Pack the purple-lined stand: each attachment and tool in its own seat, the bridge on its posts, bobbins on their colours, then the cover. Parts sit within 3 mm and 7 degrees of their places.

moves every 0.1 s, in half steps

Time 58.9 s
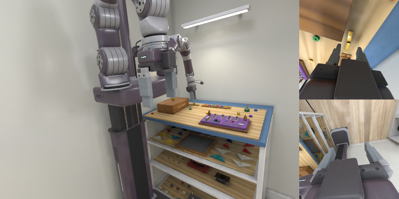C514 R504527345500600500434500425094e475420384 L587590562509599494554500584050e563473534

hold
hold
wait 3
L500498497
hold
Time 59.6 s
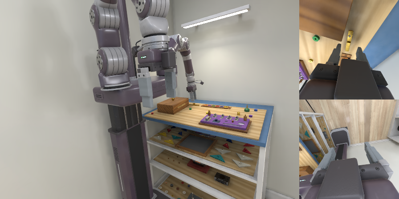C514 R504527345500600500434500425094e475420384 L588590562509599494555500584050e563473534

hold
hold
L498518496500498500478
L498538496
L498544496
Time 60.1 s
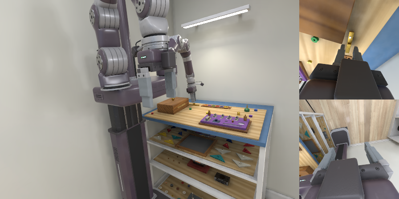C514 R504527345500600500434500425094e475420384 L587594561509599494554500584028e564476534

L499536499500500500500
L499518499
L499504499500500500500
hold
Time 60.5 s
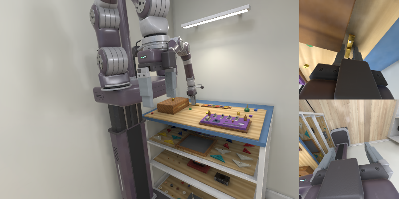C514 R504527345500600500434500425094e475420384 L587599561509599494554500584028e564481535

L499498499500500500479
hold
hold
hold
hold
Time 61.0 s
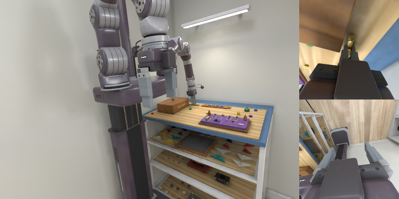C514 R504527345500600500434500425094e475420384 L587599561508599494554501584011e564481535

hold
L503474494503510500504
L508448483503524500500
L515434451506544500500
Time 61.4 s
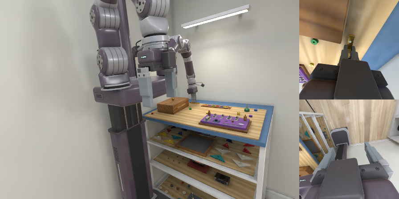C514 R504527345500600500434500425094e475420384 L589592559508600495563499577011e565476533

L521436416506564500500
L528448392507580501500
L532468382507588501500
L531484379507592501500
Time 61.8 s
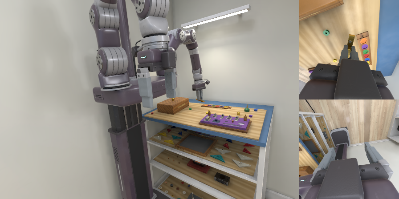C514 R504528345500600500434500425094e475420384 L595583537505600498595496529011e571462520

L527494380506594503500
L524498380506594503500
L522500380504592504500
L519498381504592504500
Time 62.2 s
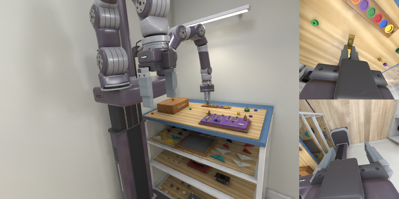C514 R504527345500600500434500425094e475420384 L601583513502600500593499463011e580459504

L517498379504594504500
L514498379503594506500
L510500375502594507500
L506500374500594506500
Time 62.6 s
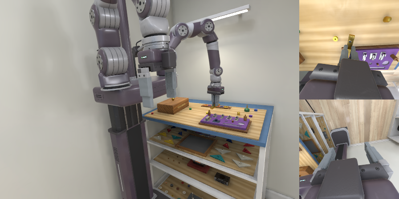C514 R504528345500600500434500425094e475420384 L604583491499600503557503418011e586458485

L504500373499594507500
L500500371499592507500
L497500369499592507500
L494500369497588509500
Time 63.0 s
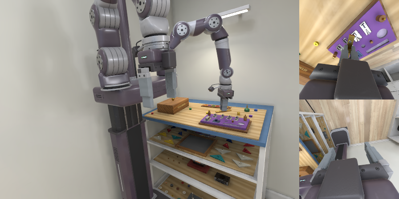C514 R504528345500600500434500425094e475420384 L605583461496600506485505401011e587458463

L493502370497582509500
L491512384497572509500
L491522407496558507500
L494532439497540506500
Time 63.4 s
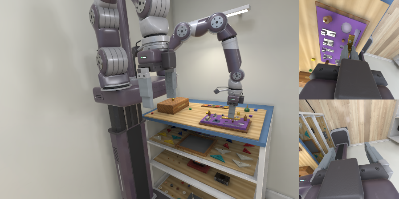C514 R504528344500600500434500425094e475420384 L604586439493599507441502419011e586462445

L495536468497524503500
L497526486497512500500
hold
L499500501
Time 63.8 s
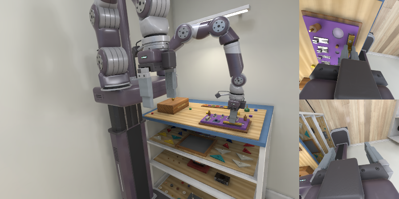C514 R504528345500600500434500425094e474420384 L604591436493599507435501424011e587467442

hold
hold
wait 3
L497498503
hold
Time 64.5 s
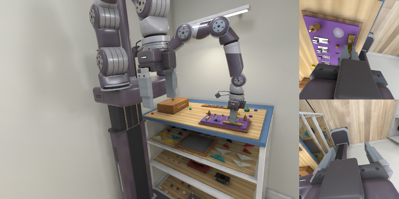C514 R504528344500600500434500425094e474420384 L604591436493599507435501424011e587467442

hold
L499498501
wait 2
L499502501501500501500
L500506503
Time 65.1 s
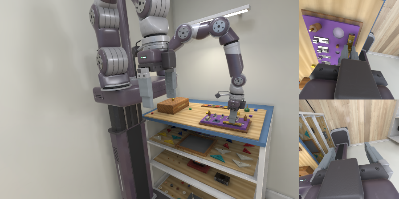C514 R504528344500600500434500425094e474420384 L604591437492599508435501424011e587468442

L499506501
L499504501
L499506501
L499506501
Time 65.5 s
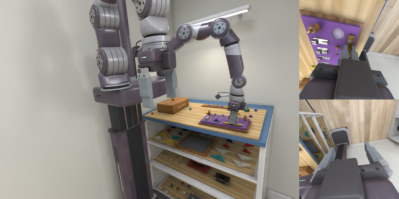C514 R504528344500600500434500425094e474420384 L604593437492599508435501424011e588469442

L497504500
hold
hold
L496500502
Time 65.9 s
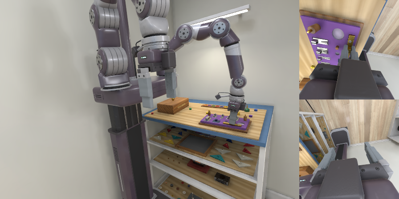C514 R504528344500600500434500425094e475420384 L604593437492599508435501424011e588469441

L497496503499500501500
hold
L496496502
L497500500
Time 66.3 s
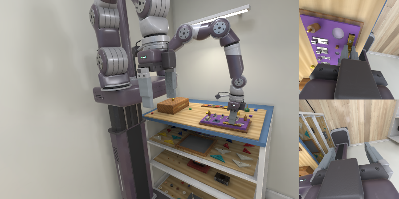C514 R504528345500600500434500425094e474420384 L603593437491599507435500424011e588469442

L497504500
hold
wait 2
L499500501
L500498500
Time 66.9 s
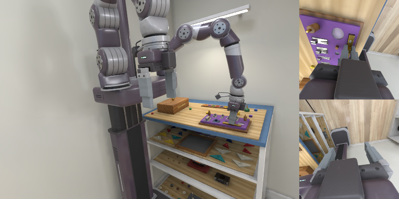C514 R504528344500600500434500425094e475420384 L603593437491599508435500424011e588469442

hold
L501498499
L499500499
L499502499
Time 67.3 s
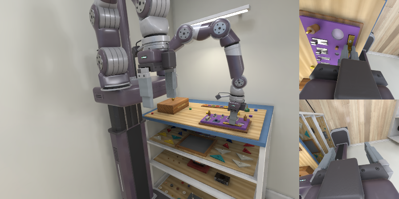C514 R504528344500600500434500425094e474420384 L604593437491599507435500424011e588470441

hold
L499500501
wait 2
L499502501
L499504501500500500510
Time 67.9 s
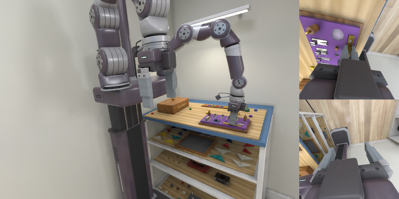C514 R504528344500600500434500425094e474420384 L604594437491599507435500424011e588470441

L497502500500500500509
hold
hold
L499494501
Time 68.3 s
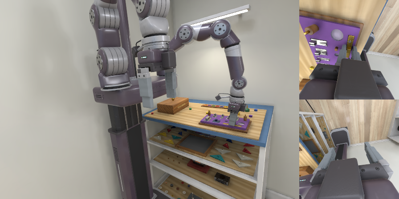C514 R504528344500600500434500425094e474420384 L604594437491599507435500424020e588471441

L502476504499498499500
L506458511499496499500
L527450536500490497500
L549456562500482497530
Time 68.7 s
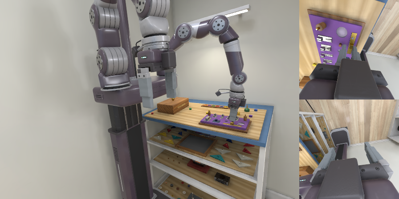C514 R504528344500600500434500425094e474420384 L605589438492599507437500423020e587464445

L565472583498476496500
L571490591498472493500
L574498594498470493500
L575500595498470493500
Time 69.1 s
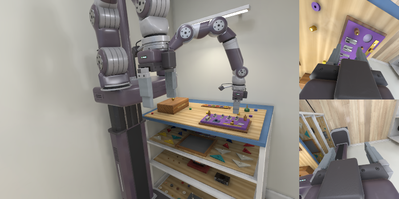C514 R504528345500600500434500425094e474420384 L621584458495600503454501411050e592464460

L575500595498470493500
L571502591498472493500
L563510581500476494500
L552522568498482496500
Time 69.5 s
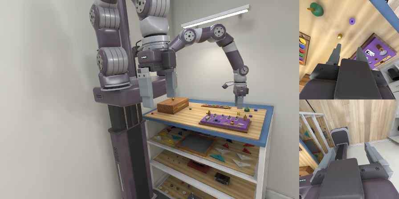C514 R504528345500600500434500425094e474420384 L635585476498600501472500404050e597470474

L534532546498488496500
L519534523500492497500
L506524508
hold
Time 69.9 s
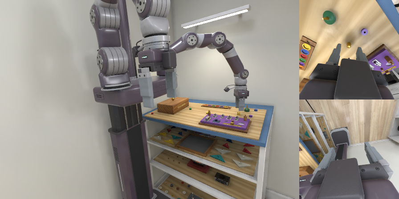C514 R504528345500600500434500425094e475420384 L641592483499600500479500402050e599478478

L497500500
hold
hold
hold
hold
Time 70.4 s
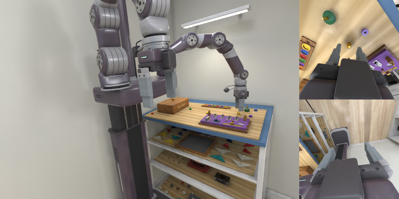C514 R504528345500600500434500425094e475420384 L641592483499600500479500402050e599478478

hold
L496496499
hold
hold
hold
